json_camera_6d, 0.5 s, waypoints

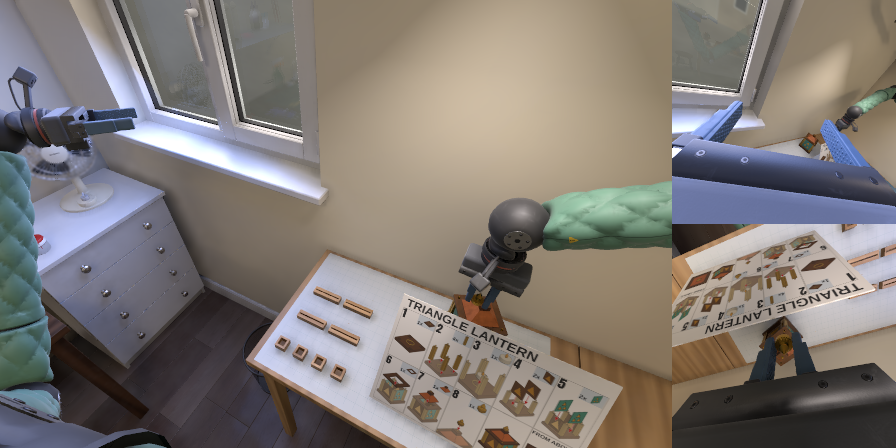R 296 155 646, -1 74 67, -85 -36 39, 23. L -414 -211 619, 89 -25 38, 46 44 -77, 110. Base. Camera 868, 0 -74 -67
{"right": {"position": [0.296, 0.155, 0.646], "rotation": [-0.528, 0.570, -0.630, -0.849, -0.359, 0.388], "gripper": 0.023}, "left": {"position": [-0.414, -0.211, 0.619], "rotation": [-0.027, -0.862, -0.507, 0.457, 0.440, -0.773], "gripper": 0.110}, "base": [0.000, 0.000, 0.000]}

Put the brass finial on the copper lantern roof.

{"right": {"position": [0.371, 0.117, 0.705], "rotation": [-0.204, 0.659, -0.724, -0.979, -0.138, 0.150], "gripper": 0.000}, "left": {"position": [-0.414, -0.211, 0.619], "rotation": [-0.026, -0.861, -0.508, 0.457, 0.442, -0.772], "gripper": 0.110}, "base": [0.001, 0.000, 0.000]}
